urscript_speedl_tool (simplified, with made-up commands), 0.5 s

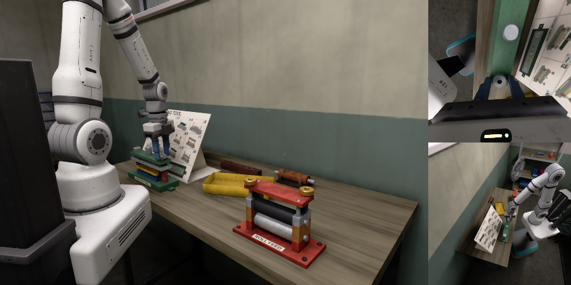R -202 272 917, 0 100 0, 51 0 86, 39. Base. Camera 402, -1 25 97, 100 5 0

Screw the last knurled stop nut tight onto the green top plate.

speedl(in_tool([0.000, 0.001, -0.001, 0.00, 0.00, -1.98]), a=5)
rq_move(164)
set_base([0.000, 0.000, 0.000])
